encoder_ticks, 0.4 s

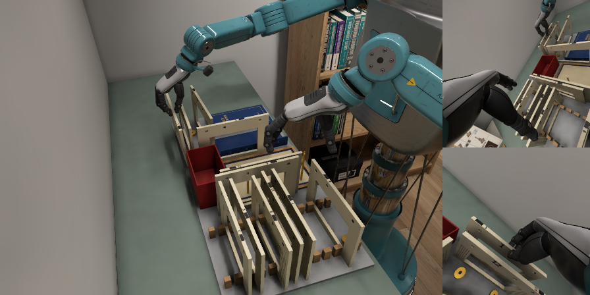R joints 72 21 -59 56 42 -63 31, 681 -207 170, 0 0 -100, 100 -1 0, 3, tips 15 38 124, 24 56 126, 6 56 125. L joints 71 56 -49 115 70 -82 26, 483 230 311, 0 0 -100, -90 43 0, 96, tips 15 12 123, 24 -105 124, 6 -106 125. Torso joints 397. Base. Camera 756 698 748, -18 -75 -64, -96 28 -5
2862,2291,1374,2685,2526,1332,2406,3,15,38,124,24,56,126,6,56,125,2851,2681,1490,3356,2846,1120,2344,96,15,12,123,24,-105,124,6,-106,125,397,0,0,2048

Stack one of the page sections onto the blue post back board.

2861,2295,1375,2696,2518,1328,2418,0,17,57,117,22,46,122,5,49,121,2851,2681,1490,3357,2846,1120,2344,96,15,7,124,24,-97,125,6,-100,125,398,0,0,2048
